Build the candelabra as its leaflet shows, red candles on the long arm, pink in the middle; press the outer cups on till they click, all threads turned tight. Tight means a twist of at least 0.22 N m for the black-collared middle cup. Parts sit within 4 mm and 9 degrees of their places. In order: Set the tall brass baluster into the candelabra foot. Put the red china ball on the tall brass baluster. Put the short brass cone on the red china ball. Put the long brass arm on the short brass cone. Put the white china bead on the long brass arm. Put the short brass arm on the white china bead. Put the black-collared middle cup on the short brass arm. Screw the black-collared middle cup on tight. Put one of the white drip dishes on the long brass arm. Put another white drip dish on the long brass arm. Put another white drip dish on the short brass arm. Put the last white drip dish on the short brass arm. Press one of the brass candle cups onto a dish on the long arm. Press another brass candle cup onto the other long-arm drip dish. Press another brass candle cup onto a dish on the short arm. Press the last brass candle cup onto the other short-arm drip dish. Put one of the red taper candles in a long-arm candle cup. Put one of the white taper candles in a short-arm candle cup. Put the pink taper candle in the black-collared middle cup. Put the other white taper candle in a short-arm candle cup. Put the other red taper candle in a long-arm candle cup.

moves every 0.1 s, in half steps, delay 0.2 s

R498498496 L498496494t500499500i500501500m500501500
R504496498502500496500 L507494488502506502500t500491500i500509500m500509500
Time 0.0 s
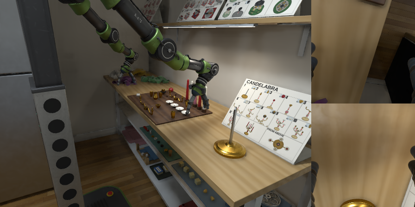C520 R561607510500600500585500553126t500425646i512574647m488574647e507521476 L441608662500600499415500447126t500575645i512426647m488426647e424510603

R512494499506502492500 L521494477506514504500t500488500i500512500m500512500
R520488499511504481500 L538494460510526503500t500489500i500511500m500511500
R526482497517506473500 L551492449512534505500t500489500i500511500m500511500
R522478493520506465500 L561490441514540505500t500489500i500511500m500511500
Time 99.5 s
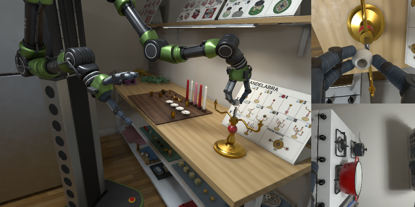C520 R481548386581514443511401492126t500425646i512574647m488574647e368535466 L587572446499600497599502517021t500520646i512482646m488481646e503524499

L502510508
L502512506
L500514504
L498514502
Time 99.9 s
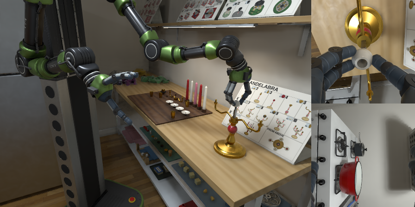C520 R481548386581514443511401492126t500425646i512574647m488574647e368535466 L588573448500600498599501517021t500520646i512482646m488481646e503524499

L498512502
L498512502
L498512502
L498512502
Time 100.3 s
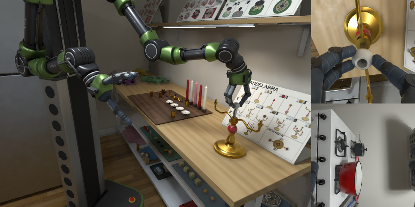C520 R481548386581514443511401492126t500425646i512574647m488574647e368535466 L588576448500600498599501517021t500520646i512482646m488481646e503524500

L498514502
L498514502
L498512502
hold
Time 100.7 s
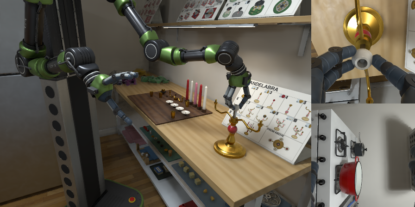C520 R481548386581514443511401492126t500425646i512574647m488574647e368535466 L588578448500600498599501517021t500520646i512482646m488481646e503524500

hold
hold
L498516500
L500534500
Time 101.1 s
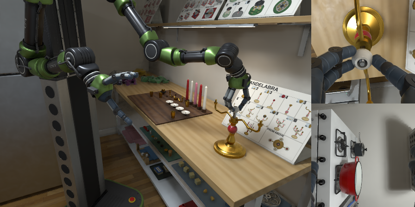C520 R481548386581514443511401492126t500425646i512574647m488574647e368535466 L588580448500600498599501517021t500520646i512482646m488481646e503524500

L500540500
L500534500500500500500t500495499m500506499
L498520500t500498500i500501500m500502500
Lt500501500i500499500m500499500
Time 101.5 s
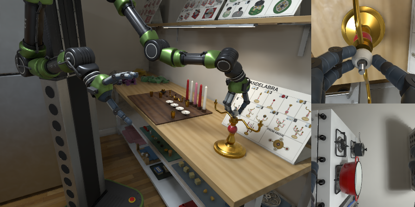C520 R481548386581514443511401492126t500425646i512574647m488574647e368535466 L588586448500600498599501517021t500520646i512482646m488481647e503524499

L498502502t500502500i500498500m500498500
Lt500503500i500496500m500497500
Lt500504500i500495500m500496500
Lt500506499i500494500m500494499
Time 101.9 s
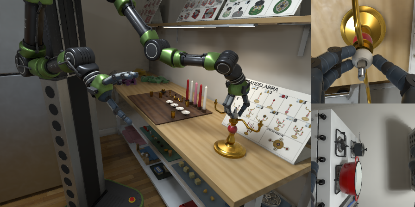C520 R481548386581514443511401492126t500425646i512574647m488574647e368535466 L588587448500600498599501517025t500522646i512480646m488479647e503524499

Lm500496499
Lt500503500i500497500
Lm500499500
hold
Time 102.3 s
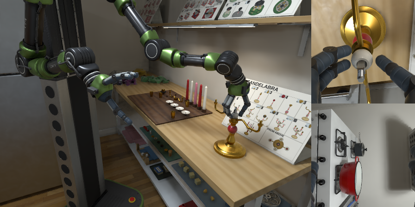C520 R481548386581514443511401492126t500425646i512574647m488574647e368535466 L588587448500600498599501517036t500528646i512474647m488474646e503524499

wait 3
L495486518
L490472537
L487448553
L485432561500498500500t500503499i500496500m500496500
L476432573500486500500
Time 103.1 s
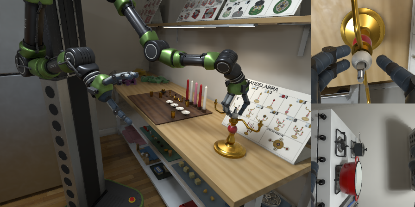C520 R481548386581514443511401492126t500425646i512574647m488574647e368535466 L588585451500600498599501517037t500528646i512474647m488474646e501527503

L464450584500474502500t500503500
L453478589500462502500
L447502589502456502500
L445516591502450500500
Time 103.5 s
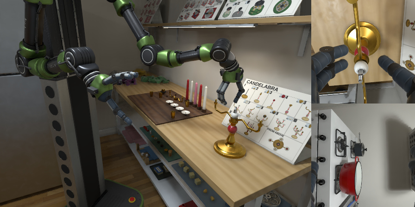C520 R481548386581514443511401492126t500425646i512574647m488574647e368535466 L584574463500600497597501526043t500531645i512471647m488470646e495533510

L443520591502450500500
L443522591502450502500
L443522589502450502500
L445522591502450502500
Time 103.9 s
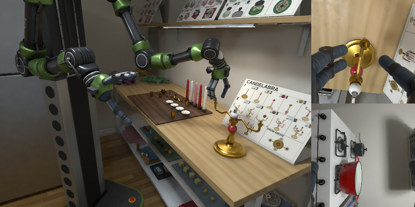C520 R481548386581514443511401492126t500425646i512574647m488574647e368535466 L574577479501600498586500552044t500531646i512470647m488470646e486540517

L445522589500450500500
L445522591500450500500
L445522589502450502500
L445522589502450502500
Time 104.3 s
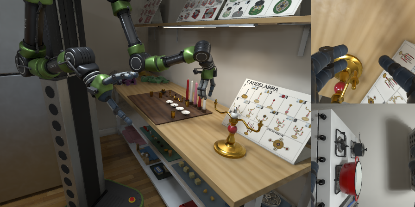C520 R481548386581514443511401492126t500425646i512574647m488574647e368535466 L565581494501600498567501575044t500531646i512470647m488470646e478544525

L445522589502450502500
L449522589502450500500
L451522589500452502500
L455522588500452502500
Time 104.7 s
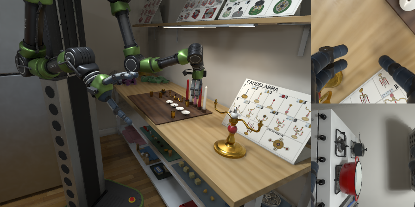C520 R481548386581514443511401492126t500425646i512574647m488574647e368535466 L556585509501600499542501591044t500531646i512470647m488470646e470546531

L459522588500450502500
L461522588502450500500
L465520588502450500500
L467522592502452498500
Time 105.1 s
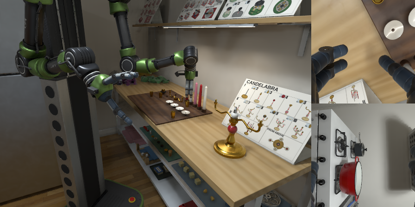C520 R481548386581514443511401492126t500425646i512574647m488574647e368535466 L549588524501600499514501599044t500531646i512470647m488470646e464547535

L469522596500452496500
L471524598500452494500
L475524595500450492500
L479524595500450494500
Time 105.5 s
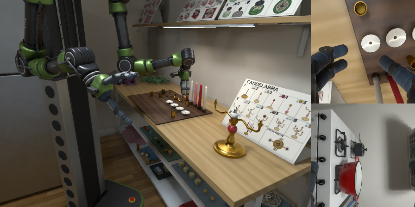C520 R481548386581514443511401492126t500425646i512574647m488574647e368535466 L544592540503600499485501599044t500531646i512470647m488470646e460548537

L483524593500450494500
L485524593500452494500
L489524593502452494500
L493522593502452494500
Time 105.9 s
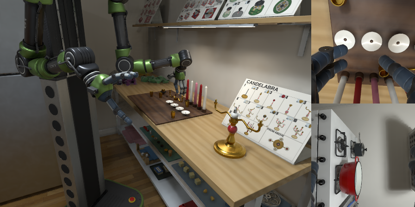C520 R481548386581514443511401492126t500425646i512574647m488574647e368535466 L540597556507600499457504590044t500531646i512470647m488470646e458548539

L495522590500450494500
L499522590500450494500
L499522588500450494500
L503522588500452494500
